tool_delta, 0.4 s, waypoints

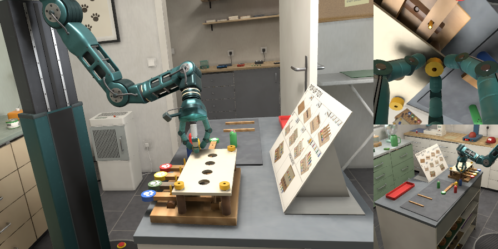R -4 353 952, 1 100 1, 4 -1 100, 29, tips 0 -25 153, 19 11 152, -19 11 152. Base. Camera 466, -3 28 96, 100 10 0

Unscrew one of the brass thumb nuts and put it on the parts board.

R501499499501501571491t500504499i497498499m503498499 B500500500
